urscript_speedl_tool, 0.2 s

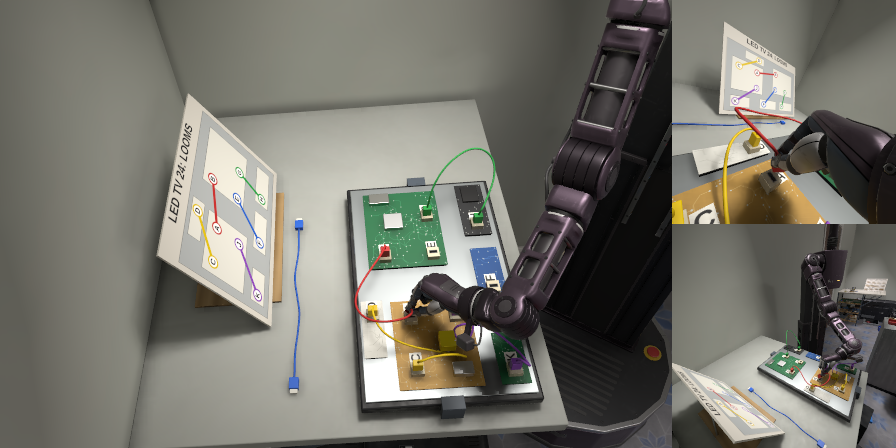R 83 937 551, -50 86 10, -52 -39 76, 0, tips 13 33 105, 14 43 105, 6 38 53, -9 36 47, -19 35 43. Base. Camera 1040, -5 78 63, 100 6 0

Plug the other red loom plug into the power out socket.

speedl(in_tool([0.000, 0.000, 0.000, 0.00, 0.00, 0.00]), a=5)
rq_move(255)
set_thumb([0.000, 0.000, 0.000])
set_index([0.001, -0.002, -0.005])
set_middle([0.000, 0.000, 0.000])
set_ring([0.000, 0.000, 0.000])
set_little([0.000, 0.000, 0.000])
set_base([0.000, 0.000, 0.00])
